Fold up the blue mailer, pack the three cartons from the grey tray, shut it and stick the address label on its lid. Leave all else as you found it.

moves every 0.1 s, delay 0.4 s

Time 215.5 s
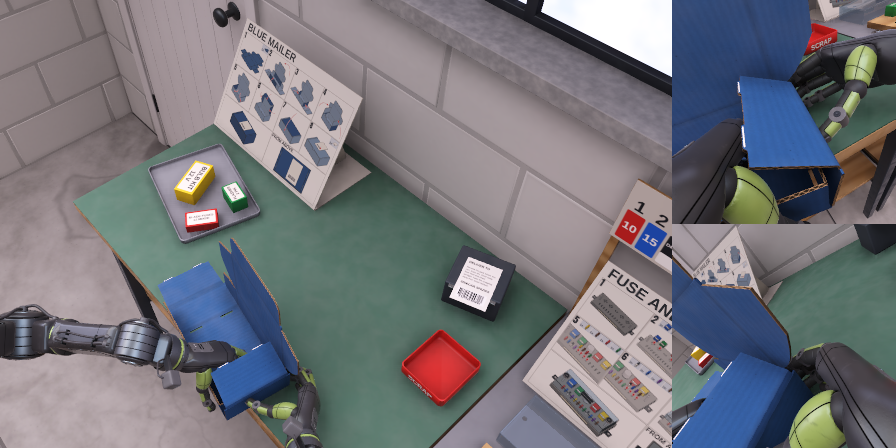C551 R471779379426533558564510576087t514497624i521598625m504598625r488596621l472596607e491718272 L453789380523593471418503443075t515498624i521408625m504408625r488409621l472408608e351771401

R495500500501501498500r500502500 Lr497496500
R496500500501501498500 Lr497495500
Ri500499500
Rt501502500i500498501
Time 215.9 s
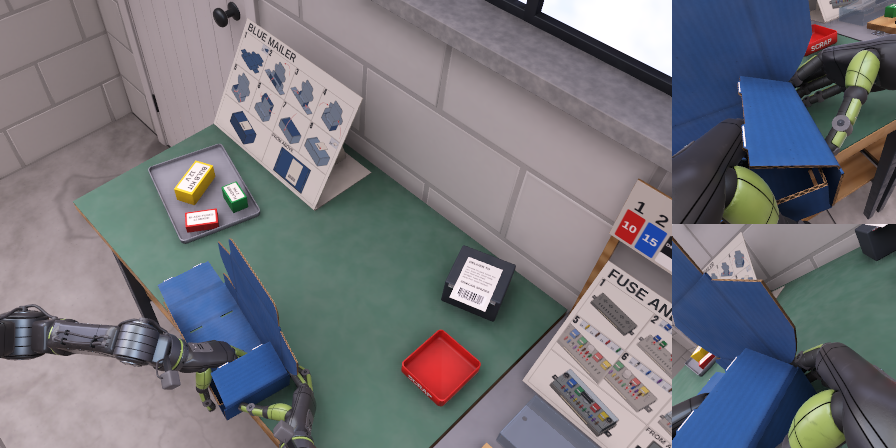C551 R470779378427534560565506576096t515487623i521607624m504606625r487605621l472602604e491722269 L453789380524593472418503443075t515498624i521408625m504408625r488409622l472408608e351771401

Lr497494500
Rt499504501
Rt500500501i500501499m500501499 Lr496494500
Rt500492497i501509495m500508496r500505498l499505497 Lt500499500
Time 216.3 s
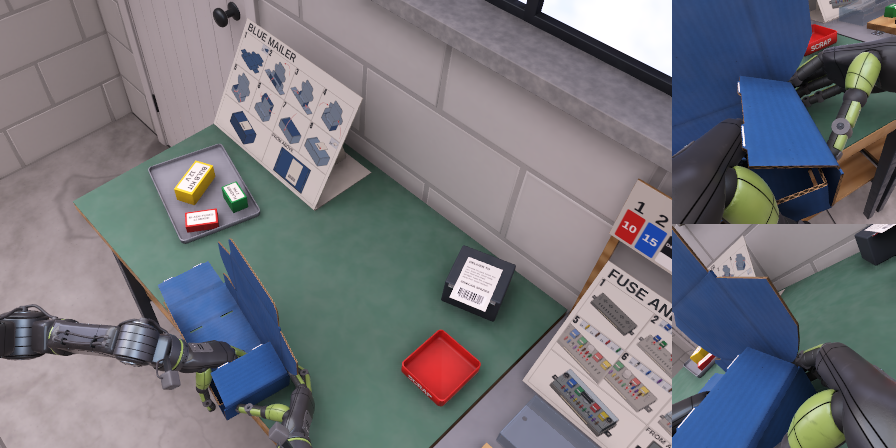C551 R470780378429535561566504575096t516485622i521608623m504606625r487606621l473601604e490724267 L453789380524593471418503443075t515498624i521408625m504408625r488409622l472408608e351771401

Rt499484490i501517488m500516490r500510495l499509495 Lt500499500
Rt505480486i501519486m500517489r500519488l498516488 Lt500500501
Rt502485488i500513488m500516488r500519486l498518485 Lt500501500
Rt504492492i500507492m500511491l498516484
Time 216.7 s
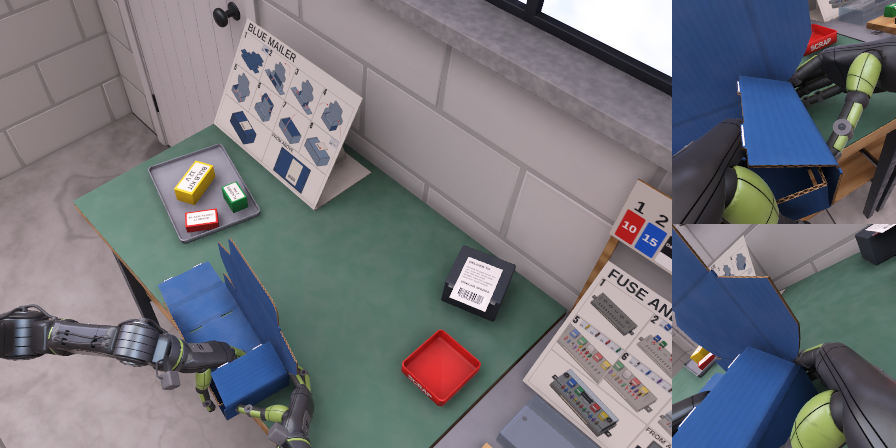C551 R469780378429535561566504575096t515485622i520610623m504606625r487606621l473601604e490725267 L453789379523593471418503443075t515498624i521408625m504408625r488408621l472408608e351771401

Rt501496496i501503496r500508493 Lt500499500r497495501
R500499501500500500500t499498497i501502497r500503497l499504495
Rt496499498
Rt495500498i501501499
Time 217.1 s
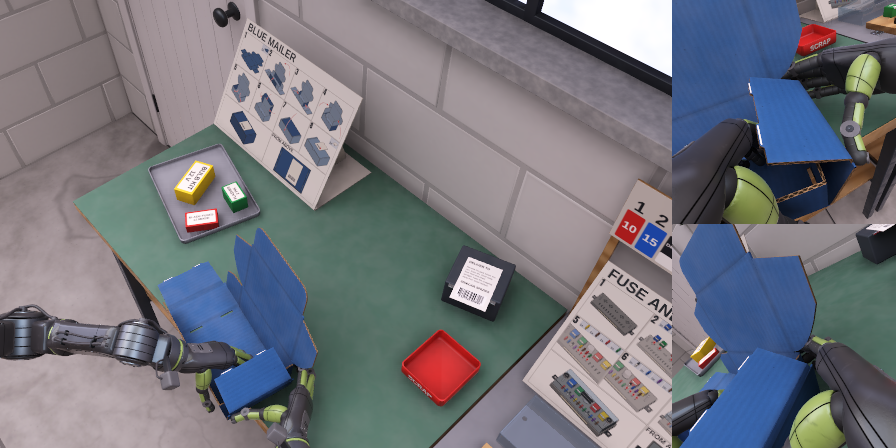C551 R469780378429535561566504575096t517466610i520627610m504624614r487623611l471616593e490725267 L452789379523593471418503443076t515499625i521408625m504408625r487407621l472408608e351771401

Rt496500499 Lt501499500
Rt498500500i502500501
Rt499500500 Lr497496500
R499500501t500501500 Lt500499500
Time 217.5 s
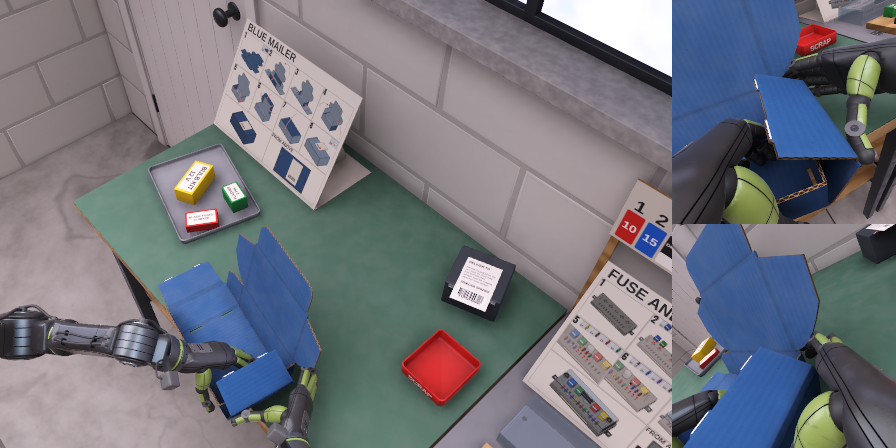C551 R469780378429534561566504575096t515463605i520630605m504630608r487631604l470624584e490725267 L452789379524593471418503443076t515499625i521408625m504408625r487407622l472408608e351771401

R496501502502503499500t501501500i501499501
R493503503503505498500t501501501
R491504502503506499500t502500501i501499502
R492503501502505499500t503500501
